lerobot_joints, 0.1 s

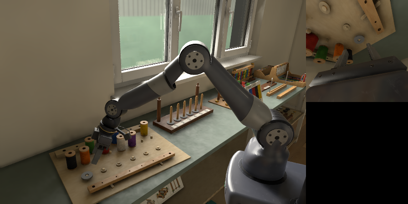R joints -15 55 67 15 36 149, 672 196 103, 35 25 -90, -58 82 0, 59. Torso joints 455. Base. Camera 160 793 649, 37 -85 -38, -91 -40 1
{"j1.pos": -14.7, "j2.pos": 54.5, "j3.pos": 66.7, "j4.pos": 14.9, "j5.pos": 35.7, "j6.pos": 149.0, "grip.pos": 54, "t1.pos": 454.8, "forward.pos": 0.0, "left.pos": 0.0, "turn_left.pos": 0.0}

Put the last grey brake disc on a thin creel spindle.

{"j1.pos": -16.3, "j2.pos": 60.7, "j3.pos": 59.5, "j4.pos": 15.2, "j5.pos": 36.4, "j6.pos": 149.0, "grip.pos": 54, "t1.pos": 454.8, "forward.pos": 0.0, "left.pos": 0.0, "turn_left.pos": 0.0}
